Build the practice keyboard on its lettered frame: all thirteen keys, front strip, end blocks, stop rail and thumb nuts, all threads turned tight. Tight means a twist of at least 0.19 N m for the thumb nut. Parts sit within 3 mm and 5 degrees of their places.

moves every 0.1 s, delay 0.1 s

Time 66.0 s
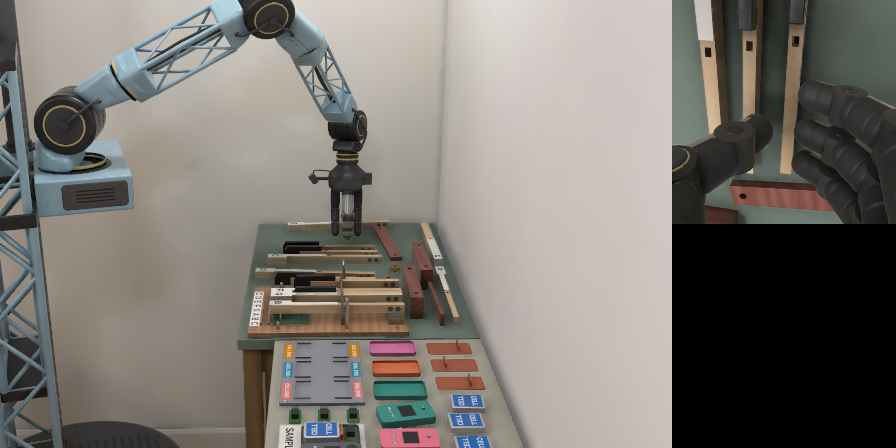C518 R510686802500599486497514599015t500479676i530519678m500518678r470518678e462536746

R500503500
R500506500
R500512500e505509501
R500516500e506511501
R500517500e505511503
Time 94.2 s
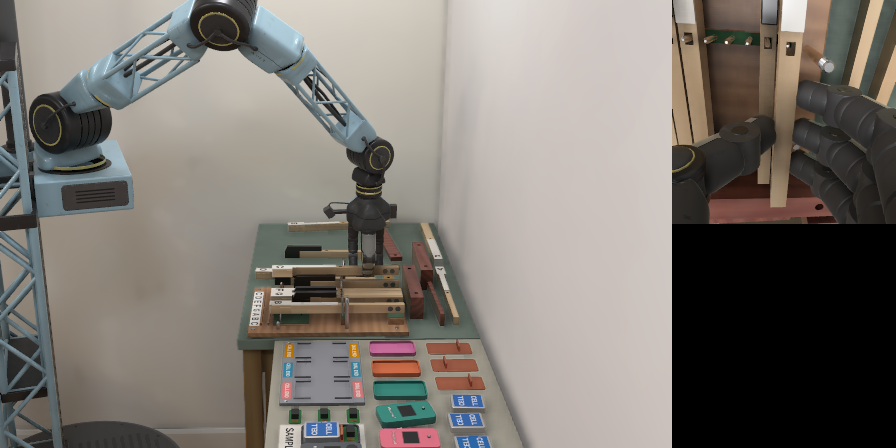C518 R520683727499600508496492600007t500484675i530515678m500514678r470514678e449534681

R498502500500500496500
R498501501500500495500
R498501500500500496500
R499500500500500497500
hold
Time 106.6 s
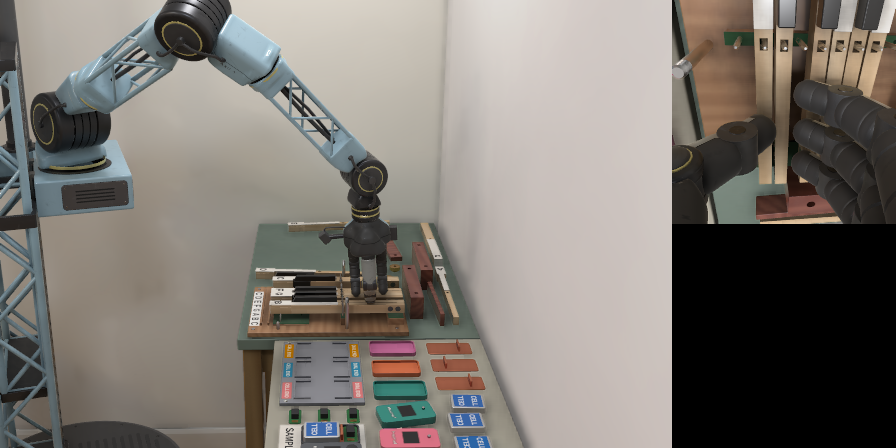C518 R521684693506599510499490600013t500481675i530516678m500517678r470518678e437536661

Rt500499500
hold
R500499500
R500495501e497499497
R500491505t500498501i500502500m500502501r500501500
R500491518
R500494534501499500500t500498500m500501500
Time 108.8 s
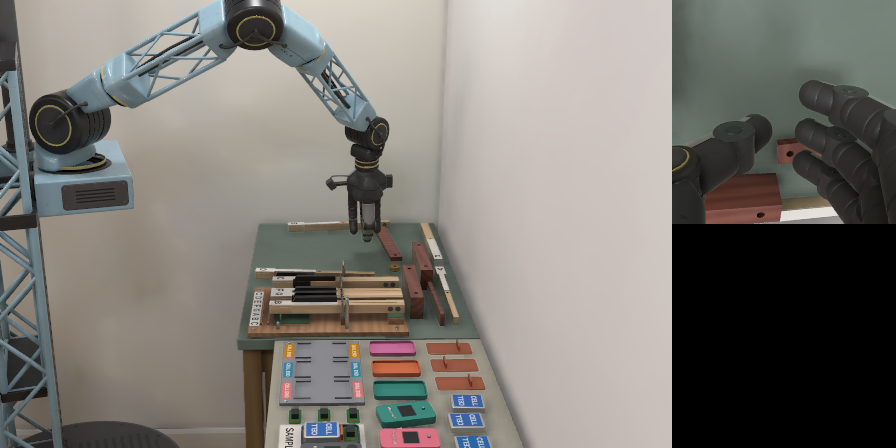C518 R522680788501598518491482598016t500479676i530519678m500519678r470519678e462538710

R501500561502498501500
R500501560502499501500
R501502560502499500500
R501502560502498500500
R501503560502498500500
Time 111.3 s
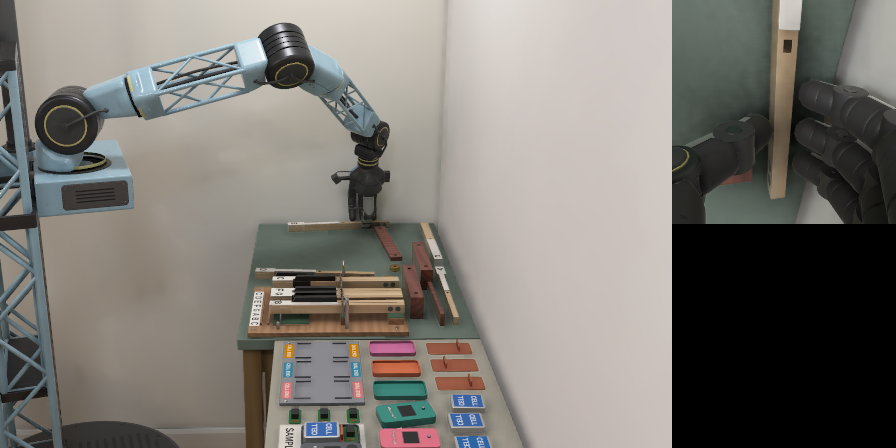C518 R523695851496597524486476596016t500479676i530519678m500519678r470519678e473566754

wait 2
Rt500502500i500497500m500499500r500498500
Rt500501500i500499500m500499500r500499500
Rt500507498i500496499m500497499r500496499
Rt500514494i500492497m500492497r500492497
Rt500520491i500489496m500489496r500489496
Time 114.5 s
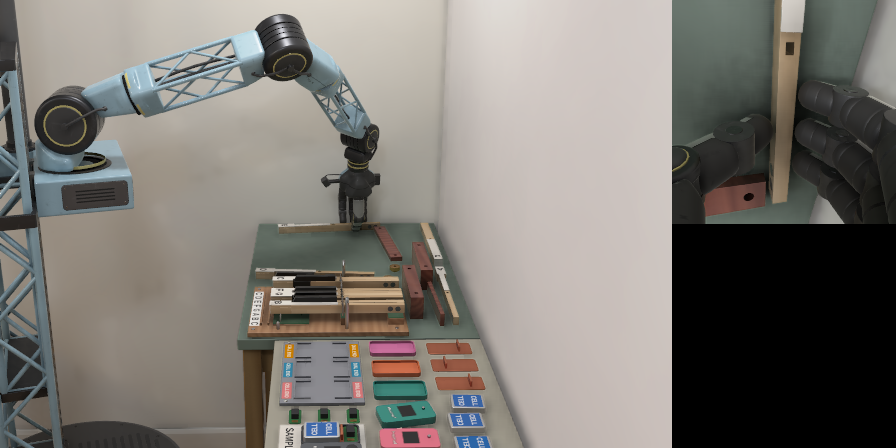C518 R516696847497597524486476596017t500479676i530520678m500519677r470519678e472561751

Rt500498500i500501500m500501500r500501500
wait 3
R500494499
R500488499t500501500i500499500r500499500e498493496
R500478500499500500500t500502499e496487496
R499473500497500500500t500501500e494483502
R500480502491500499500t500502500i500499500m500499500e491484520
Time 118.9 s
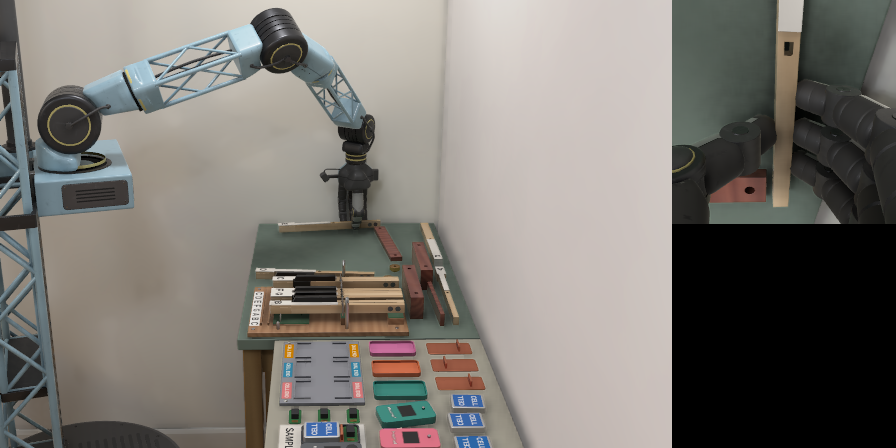C518 R516694848500600505485495599007t500484675i530514678m500515678r470515677e468558765

R501464479500501500500
R501463464e494469466
R502468451500501501500e495471457
R502477443500502501500
R502484440
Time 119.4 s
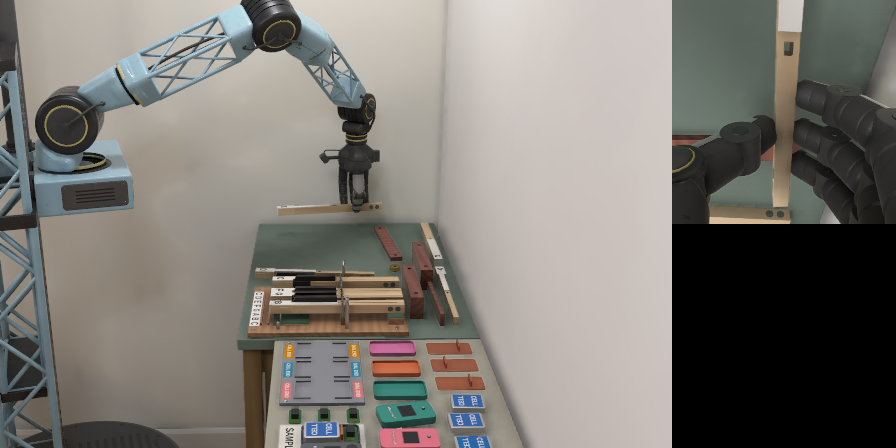C518 R517678835500600505487495599007t500484675i530514678m500515678r470515677e465543752

R502488439500502501500
R502492439
R502494438500502501500e492487455
R502496439
R502497438500502501500
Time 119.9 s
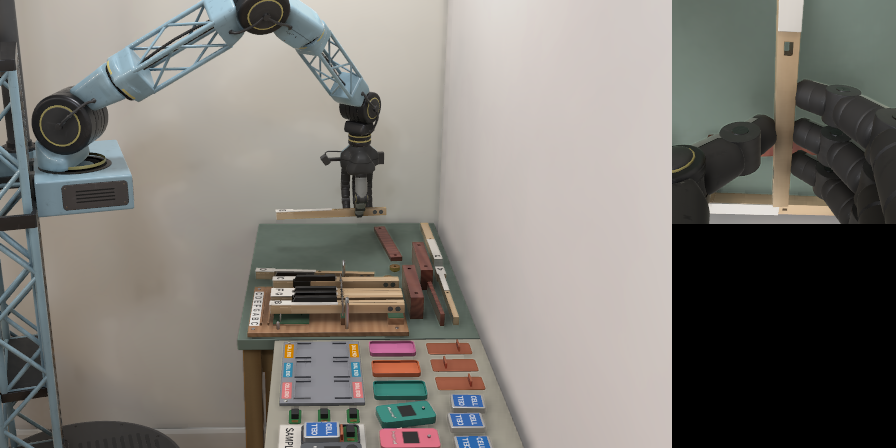C518 R517672803500600506490494599007t500484675i530514678m500515678r470515677e460532729

R502498438
R502499438500502501500
R502500438
R503501438500502500500e488498459
R502501439
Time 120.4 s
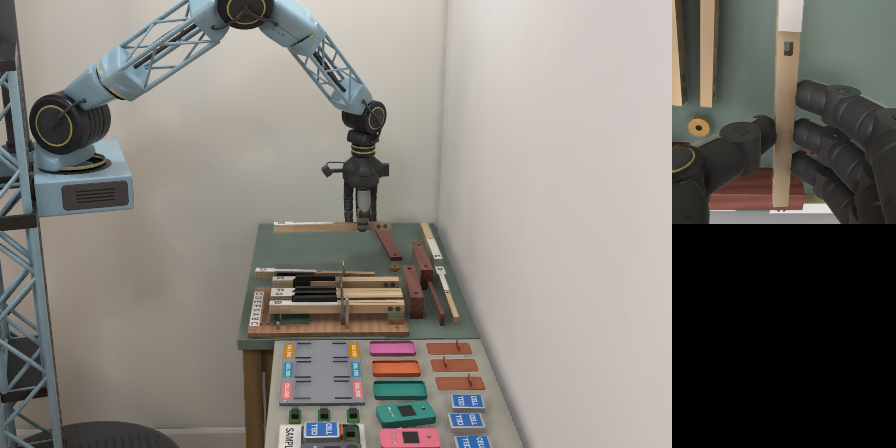C518 R519671771499600507493493600007t500484675i530514678m500515678r470515677e454527708

R502502438500502501500
R502503439
R502504439500502501500
R502506439
R502508441500502500500e488508464
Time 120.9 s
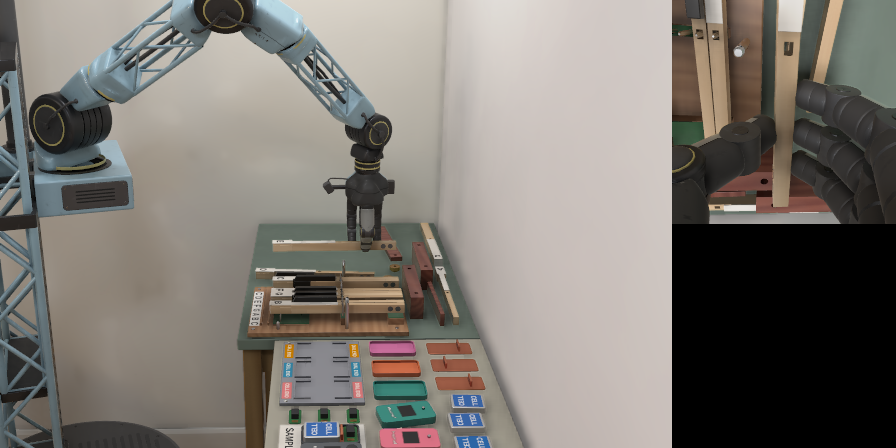C518 R520673739499600507496493600007t500484675i530514678m500515678r470515677e447527688

R502511448e490510468
R501512458500501500500e493510476
R501512474e498509487
R500511487
hold
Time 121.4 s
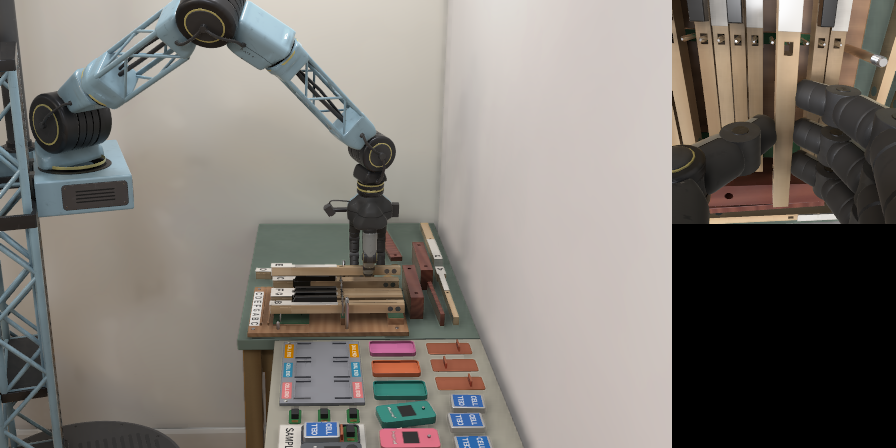C518 R521679714499600508498492600007t500484675i530514678m500515678r470515677e444533674

R500502499
hold
hold
R500502501
R500504501
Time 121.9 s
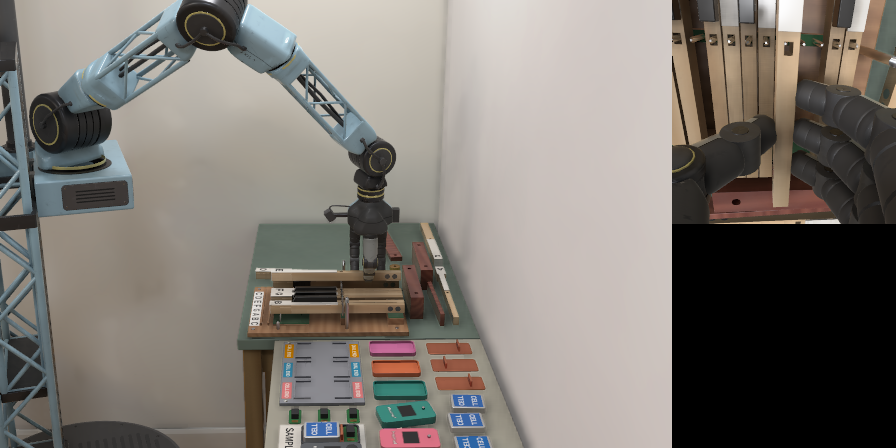C518 R521680713499600508498492600007t500484675i530514678m500515678r470515677e444533674

R500505501
R500505500500501499500
R499505500
R499504500
R499503500501500498500
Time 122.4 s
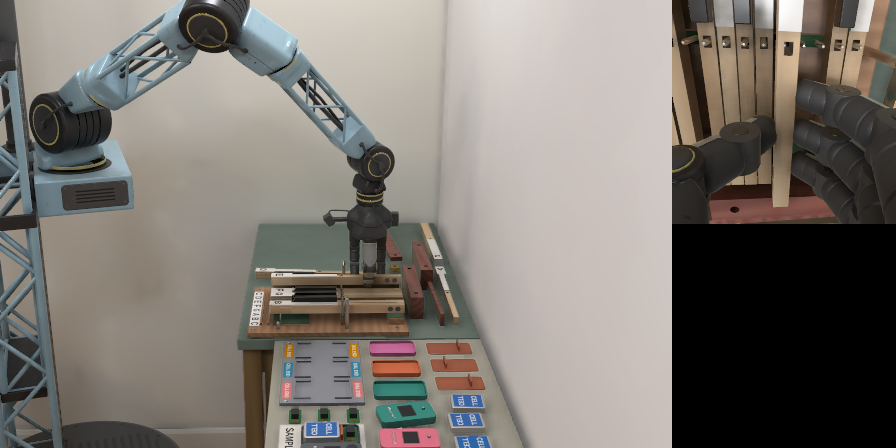C518 R520683714500600508499492600007t500484675i530514678m500515678r470515677e445534674

R499502499501500496500
R498501499500500495500
R498501500500500496500
R499500501500500497500
R500499500500500499500
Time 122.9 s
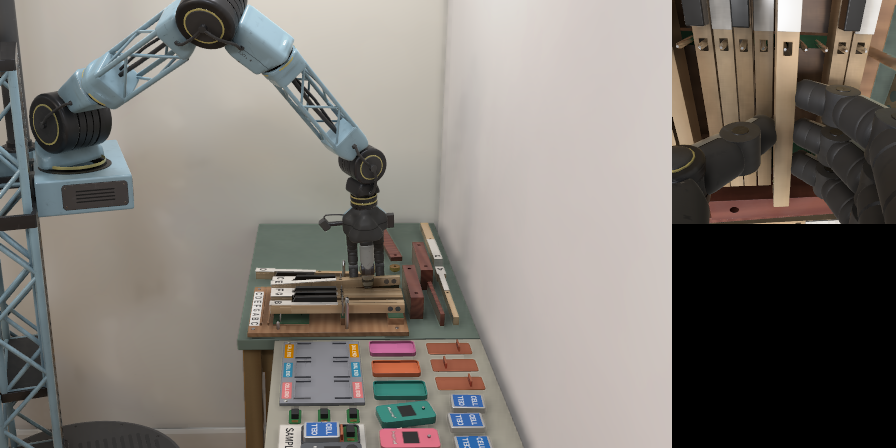C518 R520684713506599508498492600007t500484675i530514678m500515678r470515677e444532674

hold
hold
R500500500t500521491i500488495m500488496r500488496
Rt500507498i500496499m500496499r500496499
Rt500499500i500501500m500501500r500501500
hold
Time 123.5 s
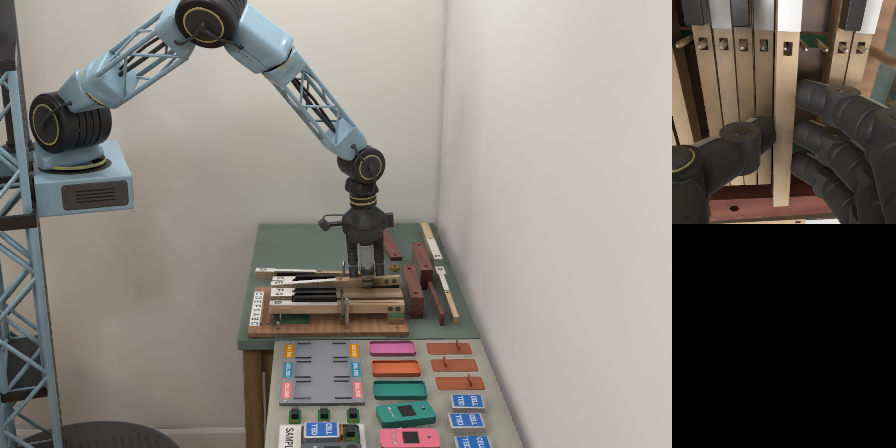C518 R520684713506599508498492600008t500483675i530514678m500515678r470515678e443532674

Rt500500499
Rt500500499i500501499m500501499r500501499
Rt500499500r500502500
Rt500500499i500501500m500501500
Rr500501500
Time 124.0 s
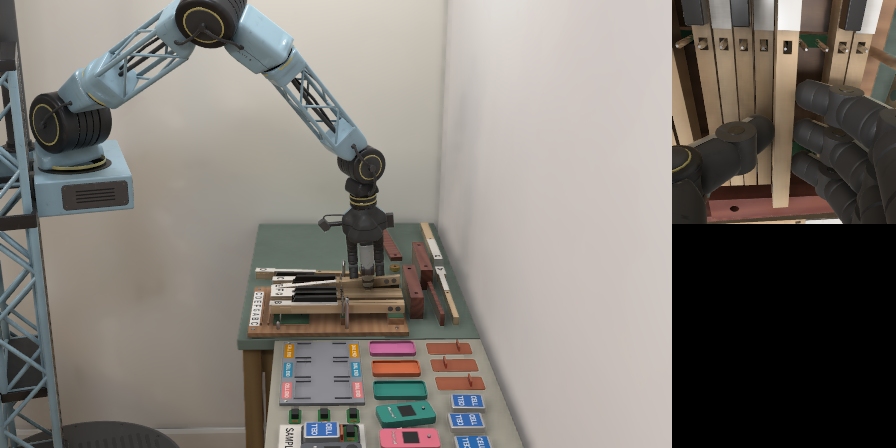C518 R520684713506599508498492600013t500481675i530516678m500517677r470517677e443532674

Rt500499500i500502500m500501500
Ri500502500m500501500
hold
Rt500499501r500501501
R500499500
R500495500
R498489501t500498500i500502500m500503500r500501500
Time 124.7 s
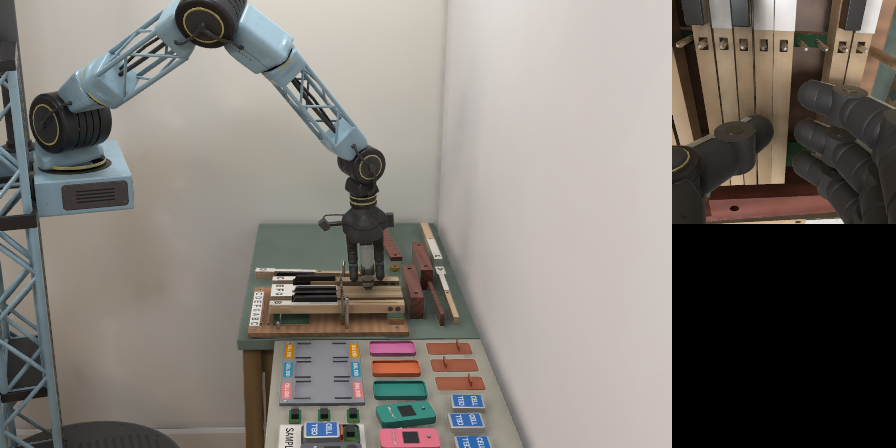C518 R520684713506599508498492600015t500480676i530519678m500518678r470519678e443532674

R490481507t500495500i500505500m500505501r500504500
R480476514
R468479524499501501500i500503500m500503500
R458485531499501502500
R453491536499501502500
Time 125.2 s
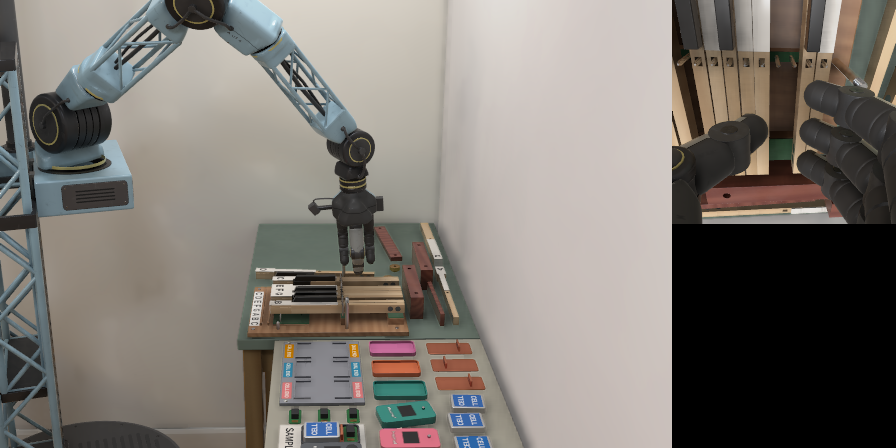C518 R510674721506600508499493600024t500475676i530523678m500523678r470523678e436519681

R452494536499502502500e490475527
R452497536499502503500
R452500536499501503500
R451503535499501503500
R452505535
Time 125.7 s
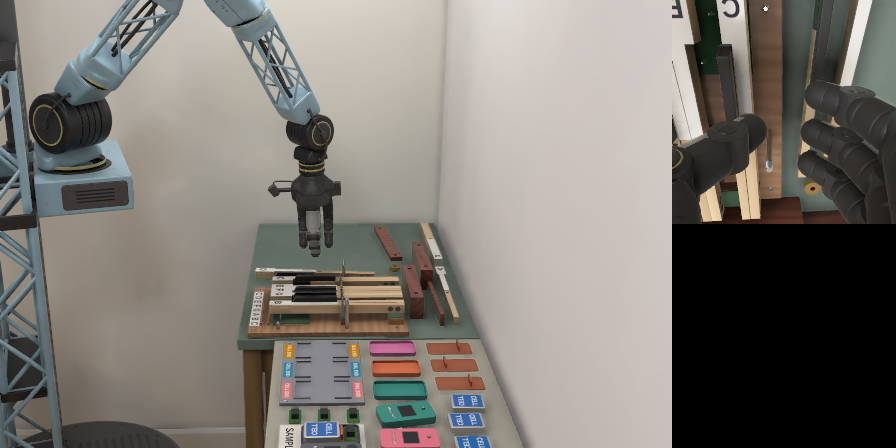C518 R485672739503600505502495600025t500475676i530523678m500523678r470523678e432507698

R453510535500501502500e503491537
R456516533499502502500e510499532
R465523526
R475527518500501502500e520512529
R486523510e517513520
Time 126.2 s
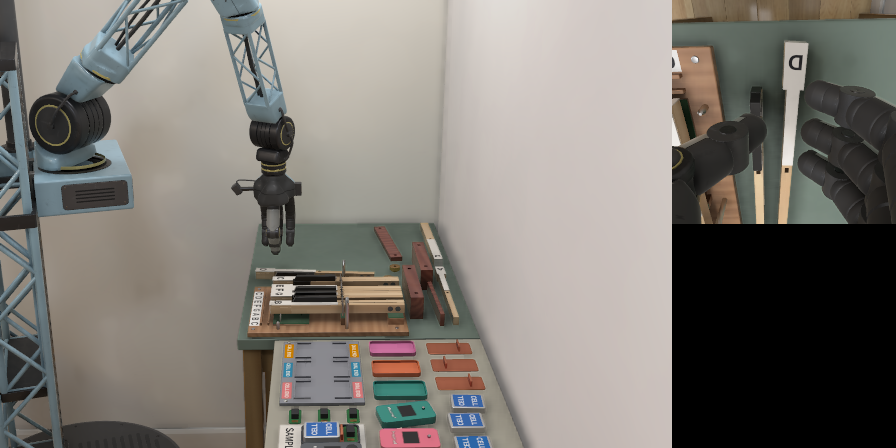C518 R464679754502600504505496600025t500475676i530523678m500523678r470523678e435505714

R494516504e512510512
R499508500e506505506
Re502502502
hold
hold
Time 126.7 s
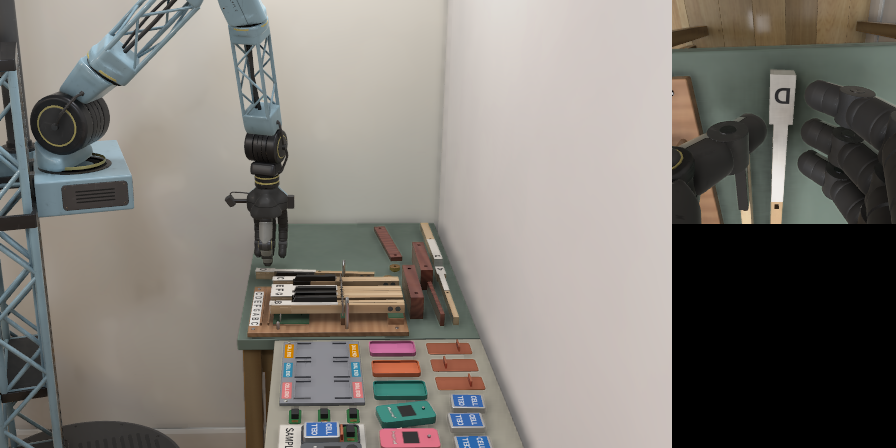C518 R461687756500600504505496600025t500475676i530523678m500523678r470523678e441509721

R500503500
R500507500
R500512500
R500516500
R500516500
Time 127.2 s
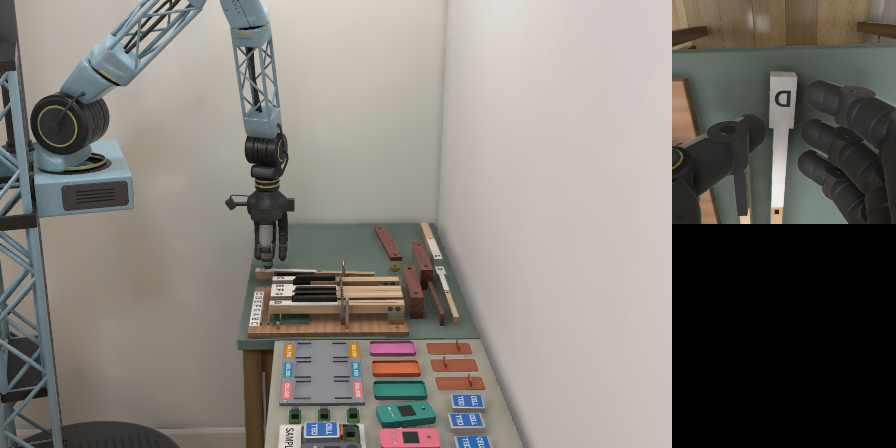C518 R461689756500600504505496600025t500475676i530523678m500523678r470523678e443510723

R500514500
R500510500
R500508500
hold
R500501500
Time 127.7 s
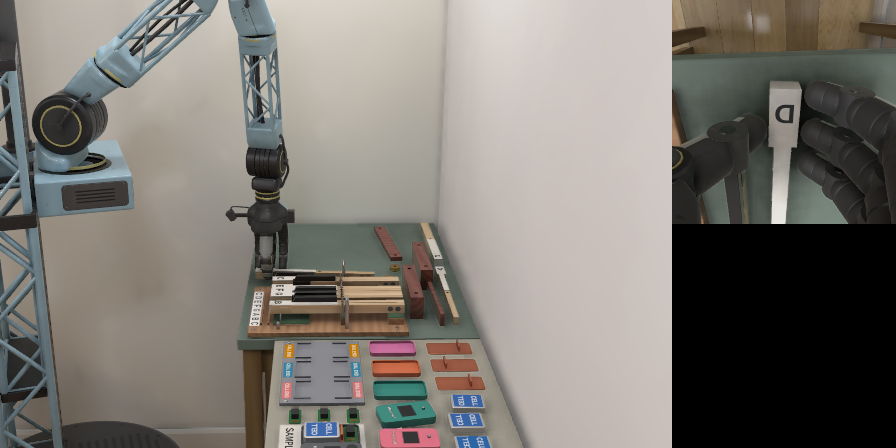C518 R461696756500600504505496600025t500475676i530523678m500523678r470523678e447515732

hold
Rt500502500i500498500m500499500r500497500
Rt500501500i500499500m500501500r500499500
Rt500507498i500497499m500497499r500496499
Rt500501500i500499500m500499500r500498500
Rm500500501r500499500
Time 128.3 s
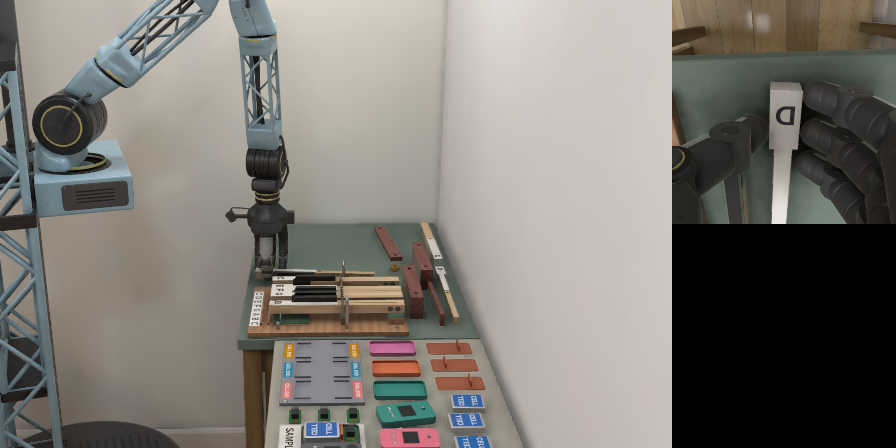C518 R461696756500600504505496600021t500478675i530522678m500522677r470521678e447515733

Rt500506498i500496499m500497499r500496499
Rt500515495i500492498m500493498r500492498
Rt500517493i500491497m500492497r500491497
Rt500513495r500494498
R500500503t500511496m500493498
R500499506t500509497i500492498m500494498r500495498
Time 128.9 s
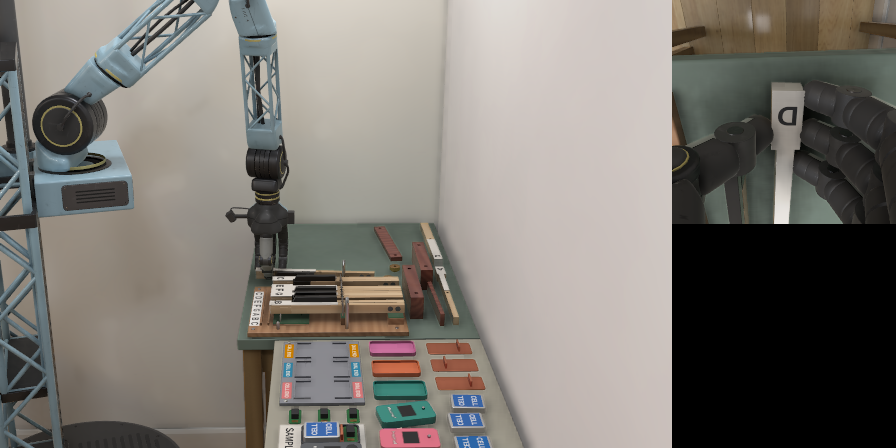C518 R461696756500600504505496600017t500481675i530521678m500521677r470517677e447515733

R501499507t500508497i500493498r500496498
R501500507t500506498i500495499m500496499r500497499
Rt500502500i500499500m500499500r500499500
Rt500500499i500501500m500501500r500500501
Rt500500499r500501500
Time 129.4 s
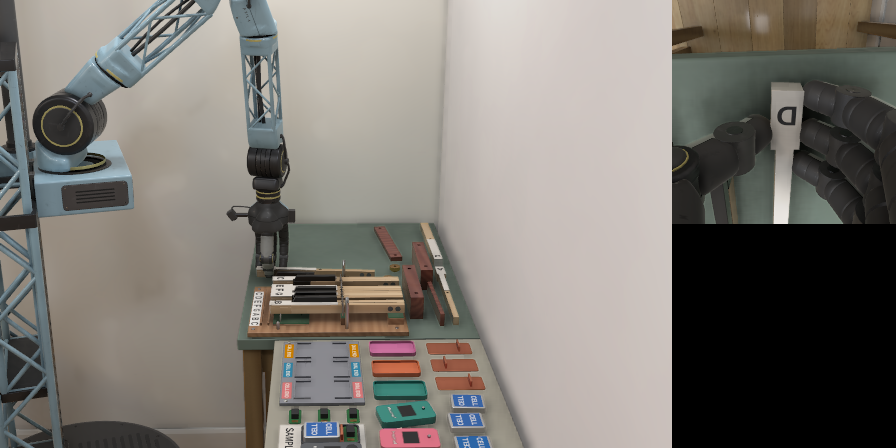C518 R461696759500600504505496600019t500479675i530521678m500521678r470518678e447515734

Rt500500499i500501500m500501500
Rt500499500i500501500m500501500r500501500
Rt500498500i500503500m500503500r500503500
Rt500497500
Rm500501500
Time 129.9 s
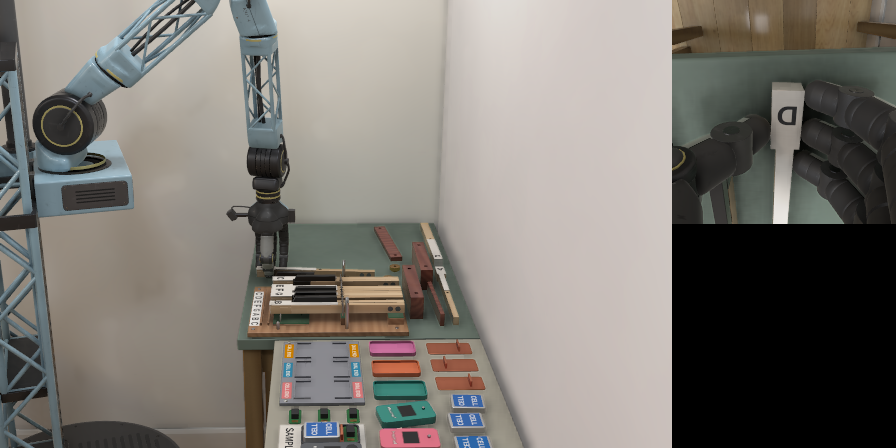C518 R461696759500600504505496600022t500478675i530523678m500523678r470519678e447515735

Rt500498500i500500499r500504500
Rt500498501i500499500
Ri500500501
Ri500500501
Rt500499500
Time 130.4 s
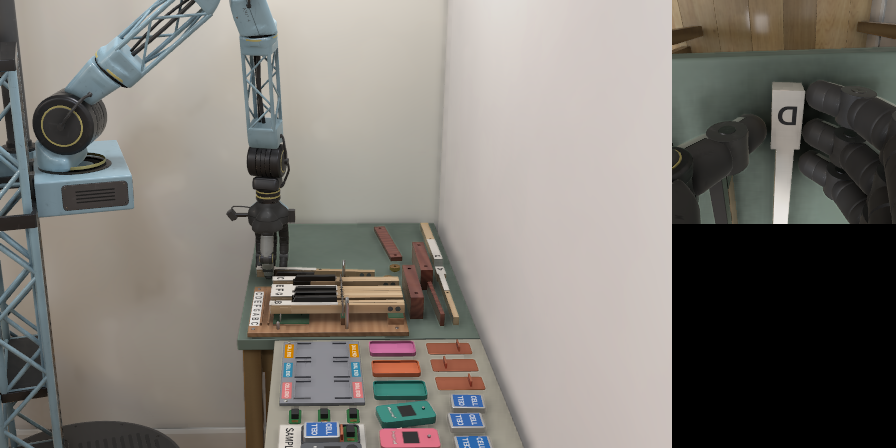C518 R461696759500600504505496600027t500474676i530524679m500524678r470524678e447515735

hold
R500499500e500499498
R500494500e498497491
R501488500t500501500i500497499m500499500r500499500e494493484
R505480499t500505500i500495499m500496500r500496500
R511474500
R527475498i500497500m500496500r500496500e490495460
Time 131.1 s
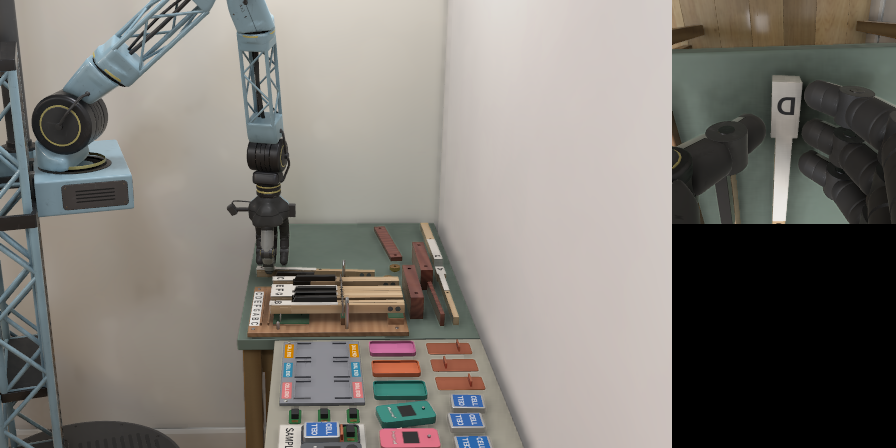C518 R462692759500600504505496600025t500475676i530522678m500523678r470523678e445512728

R543480498t500502499m500499500r500499500e498504461
R554489498t500508497i500495499m500496499r500496499e508515463
R557495497501500500500t500499500i500501500m500501500r500501500e513522469
R557500497t500504499i500498499m500498499r500498499e516525476
R556502498t500497502i500502501m500500501r500500501e517526482
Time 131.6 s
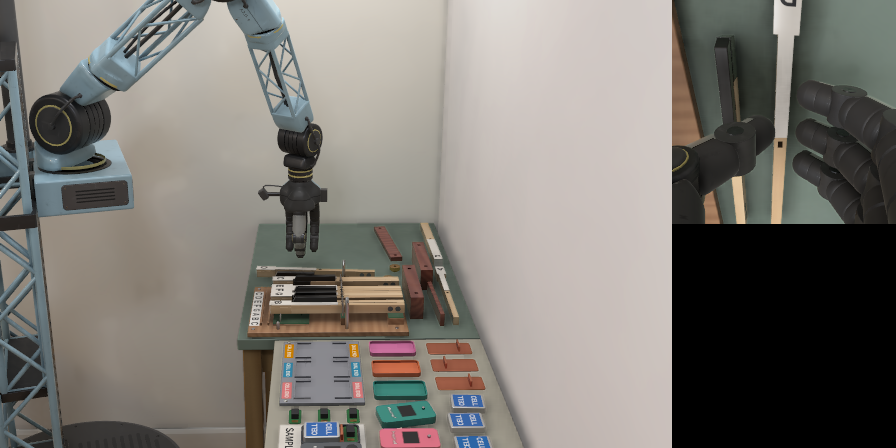C518 R484683758500600504505496600014t500481674i530518677m500519677r470519677e445516709

R549504498t500501500i500499500r500499500
R539506498t500505498i500497499m500497499r500497499
R525507500t500499501i500501500m500499500r500500501
R514508500m500501500
Rt500496502i500502501m500501501r500502501
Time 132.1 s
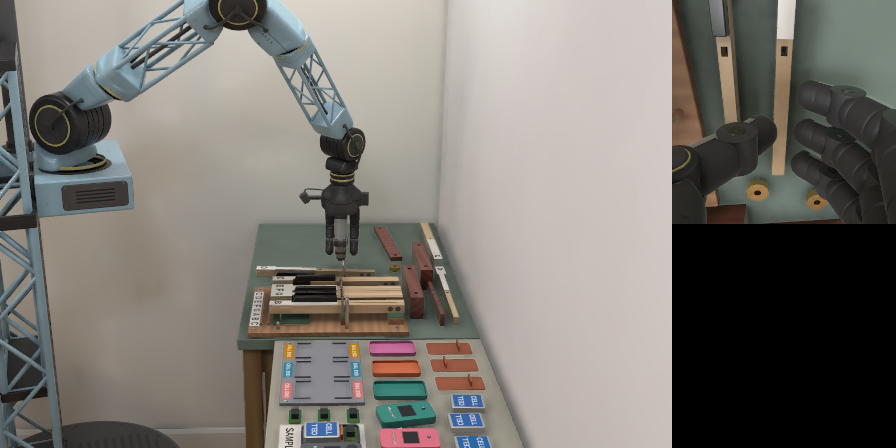C518 R506685757499600505505495600011t500483674i530517677m500518677r470517677e453528703

hold
hold
R500500500
R500501500
R500503500
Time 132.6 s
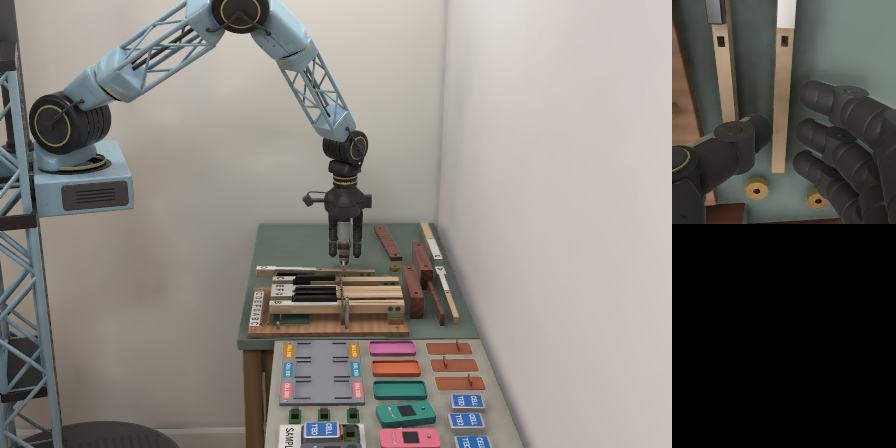C518 R508686757500600505505495600016t500479676i530519678m500519678r470519678e454529704

R500507500
R500513500
R500518500
R500518500
R500515500
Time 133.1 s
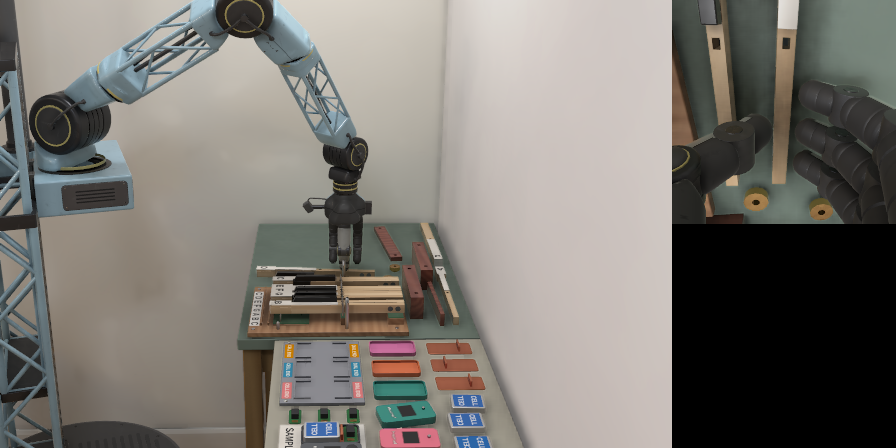C518 R508691757500600505505495600016t500479676i530519678m500519678r470519678e457532705

R499511500
R499508500
R500504500
R500501500
hold
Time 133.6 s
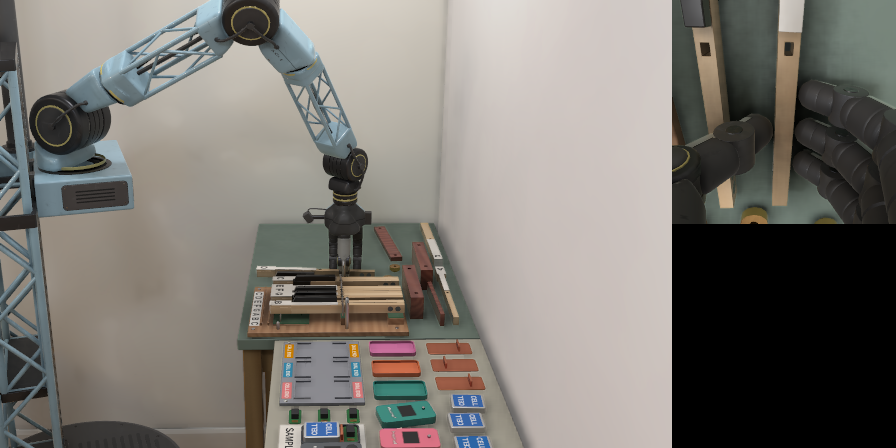C518 R508697757500600505505495600016t500479676i530519678m500519678r470519678e459535706

Rt500504500i500496500m500496500r500496500
Rt500505500i500495500m500495500r500494500
Rt500505500i500495500m500495500
Rt500501500i500495500m500499500r500494500
Rt500507497i500497498m500497498r500497498
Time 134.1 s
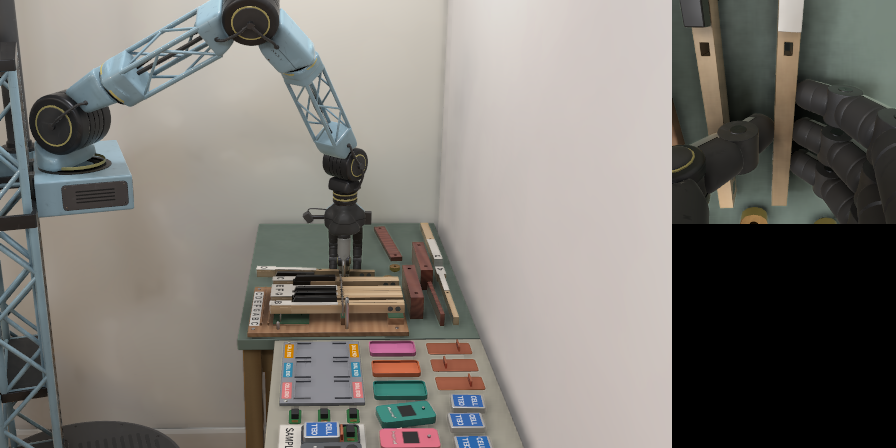C518 R508697757500600505505495600011t500481677i530515679m500515679r470515679e459535706

Rt500518492i500492496m500491496r500491496
Rt500528485i500487494m500486494r500487493
Rt500530484i500485494m500485494r500485493
hold
Rt500528486m500484494
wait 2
R500495500
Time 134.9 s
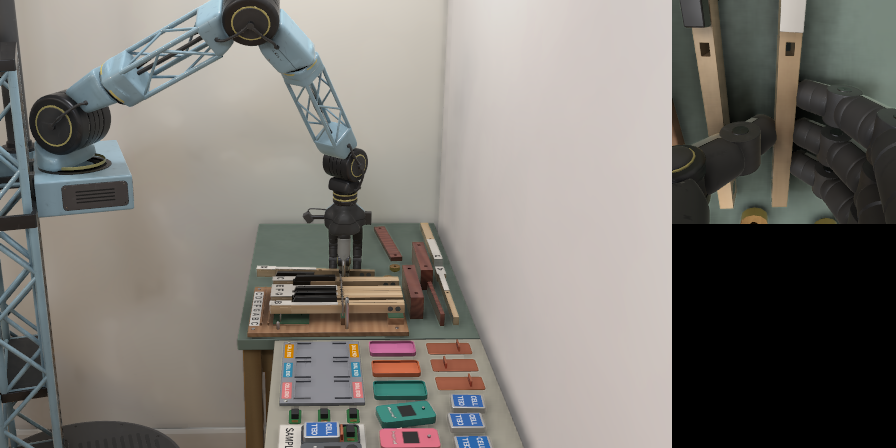C518 R508697757500600505505495600007t500484675i530515678m500514678r470514678e459535706

R500489500
R500481500
R500474499
R502465495501499500500e484482484
R504459488e480481478
